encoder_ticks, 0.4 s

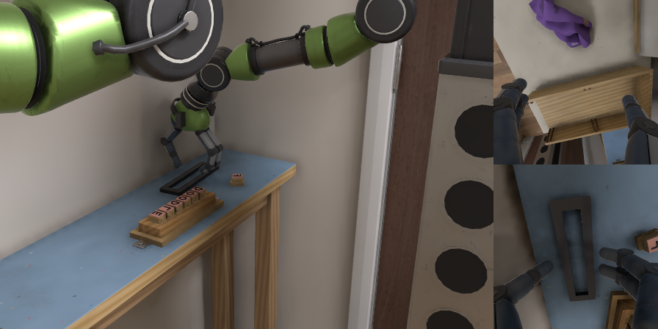R joints -12 -2 77 -10 -36 -165, 493 -140 28, 0 0 -100, -100 -5 0, 58, tips 0 -38 137, 12 38 139, -12 36 137. L joints 77 25 73 42 -99 90, 281 728 219, 4 2 -100, 94 -33 3, 126, tips 0 75 145, 12 -74 147, -12 -74 147. Torso joints 809. Base. Camera -194 788 484, 47 -80 -37, -86 -51 0
1909,2030,2922,1939,1639,171,58,0,-38,137,12,38,139,-12,36,137,2921,2336,2879,2530,921,3069,126,0,75,145,12,-74,147,-12,-74,147,809,0,0,2048

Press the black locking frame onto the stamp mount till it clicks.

1909,2032,2918,1937,1641,173,38,0,-27,134,12,28,136,-12,28,135,2920,2337,2877,2529,922,3069,126,0,75,145,12,-74,147,-12,-74,147,809,0,0,2048
